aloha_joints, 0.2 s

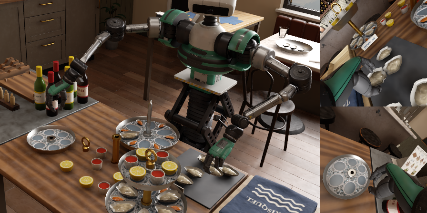R joints 91 44 -107 63 -117 52 -116, 658 -370 138, -1 0 -100, 87 -50 -1, 16, tips 15 31 124, 24 62 125, 7 62 125, -10 40 66, -21 39 60. L joints 72 82 -96 108 58 -32 33, 461 361 78, -1 0 -100, -99 17 0, 49, tips 15 -13 124, 24 -78 126, 7 -76 125, -10 -41 60, -21 -40 55. Torso joints 322. Base. Camera 1738 945 1061, -73 -50 -46, -60 79 9
[1.249, 1.437, -1.672, 1.878, 1.005, -0.551, 0.571, 0.51, 0.015, -0.013, 0.124, 0.024, -0.078, 0.126, 0.007, -0.076, 0.125, -0.010, -0.041, 0.060, -0.021, -0.040, 0.055, 1.585, 0.765, -1.866, 1.101, -2.043, 0.911, -2.018, 0.17, 0.015, 0.031, 0.124, 0.024, 0.062, 0.125, 0.007, 0.062, 0.125, -0.010, 0.040, 0.066, -0.021, 0.039, 0.060, 0.322, 0.000, 0.000, 0.000]

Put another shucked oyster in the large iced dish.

[1.305, 1.404, -1.642, 1.889, 1.279, -0.592, 0.180, 0.36, 0.016, -0.018, 0.124, 0.023, -0.075, 0.125, 0.007, -0.074, 0.125, -0.010, -0.041, 0.061, -0.021, -0.040, 0.055, 1.585, 0.765, -1.866, 1.101, -2.043, 0.911, -2.017, 0.17, 0.015, 0.031, 0.124, 0.024, 0.062, 0.125, 0.007, 0.062, 0.125, -0.010, 0.040, 0.066, -0.021, 0.039, 0.059, 0.322, 0.000, 0.000, 0.000]
